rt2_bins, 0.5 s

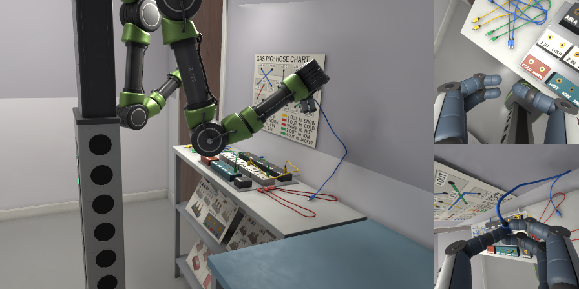R 568 -170 1183, 52 48 -71, -9 -80 -60, 0, tips 0 -8 129, 12 12 131, -12 -1 127. L 358 339 1060, 11 33 -94, 48 -84 -24, 16, tips 0 17 129, 12 -16 131, -12 -16 130. Base. Camera -215 -1118 1334, 41 88 -24, 91 -42 3

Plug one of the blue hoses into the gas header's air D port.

0 138 200 83 95 112 127 254 128 129 127 128 127 127 128 127 128 128 128 128 128 128 128 223 128 128 128 128 128 128 128 128 128 128 128 128
